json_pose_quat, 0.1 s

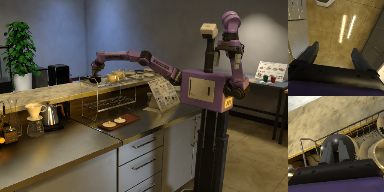R 377 -841 371, -19 -69 -70, -96 27 -1, 19. L 483 330 581, 0 0 -100, 0 100 0, 94. Base. Camera 1756 925 773, -72 -64 -26, -67 74 3
{"right": {"position": [0.377, -0.841, 0.371], "rotation": [0.306, 0.558, -0.735, 0.236], "gripper": 0.019}, "left": {"position": [0.483, 0.330, 0.581], "rotation": [0.000, 0.000, -1.000, 0.000], "gripper": 0.094}, "base": [0.000, 0.000, 0.000]}

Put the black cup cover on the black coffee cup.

{"right": {"position": [0.376, -0.842, 0.370], "rotation": [0.306, 0.557, -0.735, 0.236], "gripper": 0.040}, "left": {"position": [0.483, 0.329, 0.581]}}
